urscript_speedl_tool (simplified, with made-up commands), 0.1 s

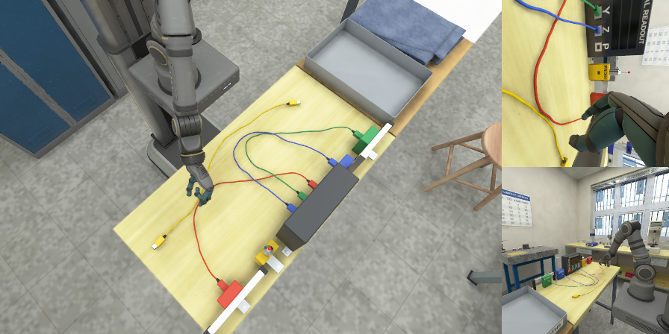R -139 807 226, -42 77 -49, 76 1 -64, 19, tips 13 17 104, 13 61 105, 6 37 62. Base. Camera 1695, 2 93 37, 100 -2 0

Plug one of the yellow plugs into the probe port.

speedl(in_tool([0.000, 0.000, 0.000, 0.00, 0.00, 0.00]), a=5)
rq_move(193)
set_thumb([0.000, 0.000, 0.000])
set_index([0.000, 0.000, 0.000])
set_middle([0.000, 0.000, 0.000])
set_base([0.000, -0.147, -0.01])
